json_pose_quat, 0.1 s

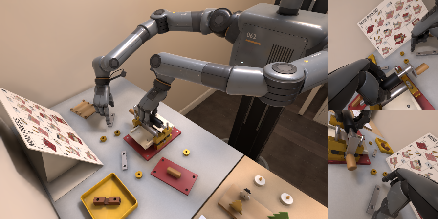R 585 -444 47, 0 -2 -100, 77 64 -1, 68, tips 16 -13 122, 29 101 125, 6 43 74, -13 40 66. L 513 -233 115, -2 -3 -100, -100 0 2, 24, tips 17 -25 124, 25 -64 125, 6 -65 124, -14 -65 121. Base. Camera 848 213 666, -50 -53 -68, -71 71 -3
{"right": {"position": [0.585, -0.444, 0.047], "rotation": [0.005, 0.424, 0.906, -0.007], "gripper": 0.068, "thumb": [0.016, -0.013, 0.122], "index": [0.029, 0.101, 0.125], "middle": [0.006, 0.043, 0.074], "ring": [-0.013, 0.040, 0.066]}, "left": {"position": [0.513, -0.233, 0.115], "rotation": [0.015, 0.707, -0.707, 0.003], "gripper": 0.024, "thumb": [0.017, -0.025, 0.124], "index": [0.025, -0.064, 0.125], "middle": [0.006, -0.065, 0.124], "ring": [-0.014, -0.065, 0.121]}, "base": [0.000, 0.000, 0.000]}

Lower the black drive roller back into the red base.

{"right": {"position": [0.585, -0.443, 0.048], "gripper": 0.069, "thumb": [0.017, -0.012, 0.122], "index": [0.029, 0.105, 0.123], "middle": [0.006, 0.044, 0.074], "ring": [-0.013, 0.041, 0.066]}, "left": {"position": [0.515, -0.232, 0.111], "rotation": [0.016, 0.701, -0.713, 0.007], "gripper": 0.009, "thumb": [0.020, -0.051, 0.116], "index": [0.024, -0.048, 0.118], "middle": [0.006, -0.058, 0.121], "ring": [-0.015, -0.063, 0.120]}}
